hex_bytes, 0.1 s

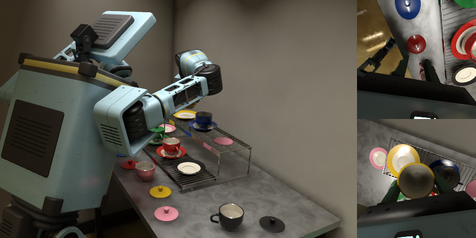R 67 391 1478, 16 95 27, 87 0 -50, 80. L -197 523 1265, 1 100 -1, 100 -1 -3, 40. Base. Camera 666, 1 32 95, 100 -3 0

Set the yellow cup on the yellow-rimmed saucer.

86275F87C8248237845C0800800800800800800A3B800800800
